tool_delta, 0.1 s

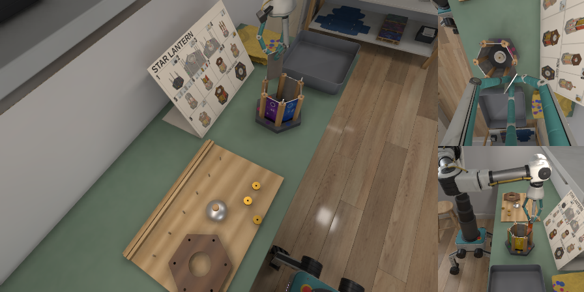R 136 486 621, 5 100 1, -36 1 93, 0, tips 0 -6 198, 3 3 199, -4 3 198. Base. Camera 706, -7 85 52, 100 8 0

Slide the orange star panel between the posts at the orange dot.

R498500505499503500544t500526488i467480481m532481482 B500500500
